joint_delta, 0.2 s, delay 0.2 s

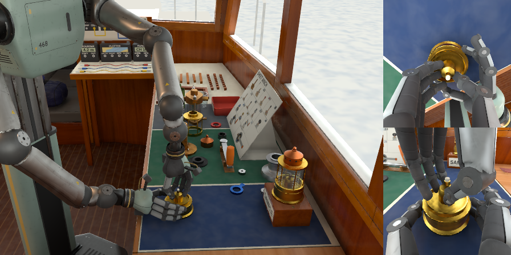R joints 40 22 -114 63 46 -6 151, 574 -5 32, 75 61 -26, 64 -76 10, 88, tips 0 -54 145, 23 74 147, 0 51 146, -23 49 146. L joints 78 -4 -121 53 -59 7 -130, 571 4 67, -1 0 -100, -20 -98 0, 18, tips 0 19 145, 23 -15 145, 0 -17 146, -23 -6 142. Torso joints 912. Base. Camera 1066 -861 810, -40 80 -45, 89 45 0

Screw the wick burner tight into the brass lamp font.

R502501499498497505504485t500521499i500499500m500488500r500483499 L512494463504524520401483t500482493i500511496m500509498r500499501 B500500500
